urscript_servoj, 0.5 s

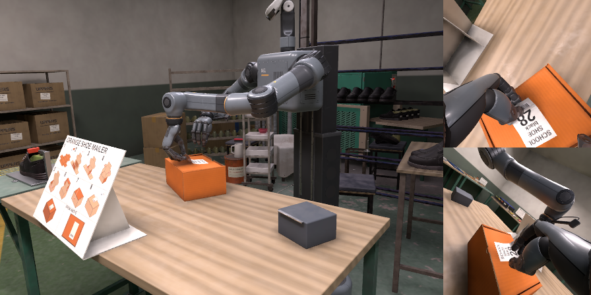R joints -1 67 -40 139 19 -21 27, 431 -77 956, 31 36 -88, 56 68 47, 14, tips 17 31 124, 25 62 125, 6 63 125, -14 62 121. L joints 63 26 -63 85 66 -90 64, 548 -20 923, -57 0 -82, -82 4 57, 0, tips 17 -39 123, 24 -51 124, 6 -52 123, -13 -48 121. Torso joints 696. Base. Camera 983 1285 1239, -41 -89 -21, -90 43 -4
servoj([-0.0209, 1.1699, -0.7007, 2.4303, 0.3272, -0.3705, 0.4757]) # right
rq_move(217) # right
set_thumb([0.017, 0.031, 0.124]) # right
set_index([0.025, 0.062, 0.125]) # right
set_middle([0.006, 0.063, 0.125]) # right
set_ring([-0.014, 0.062, 0.121]) # right
servoj([1.0946, 0.4618, -1.0942, 1.4854, 1.1469, -1.5700, 1.1166]) # left
rq_move(255) # left
set_thumb([0.017, -0.039, 0.123]) # left
set_index([0.024, -0.051, 0.124]) # left
set_middle([0.006, -0.052, 0.123]) # left
set_ring([-0.013, -0.048, 0.121]) # left
set_torso([0.696])
set_base([0.000, 0.000, 0.0000])

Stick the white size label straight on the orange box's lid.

servoj([0.1829, 0.8915, -0.8486, 2.2902, 0.2691, -0.5420, 0.4595]) # right
rq_move(218) # right
set_thumb([0.017, 0.031, 0.123]) # right
set_index([0.025, 0.062, 0.124]) # right
servoj([1.0942, 0.4639, -1.0941, 1.4926, 1.1450, -1.5717, 1.1217]) # left
set_thumb([0.018, -0.049, 0.119]) # left
set_index([0.023, -0.045, 0.122]) # left
set_middle([0.006, -0.049, 0.122]) # left
set_base([0.000, 0.000, 0.0001])
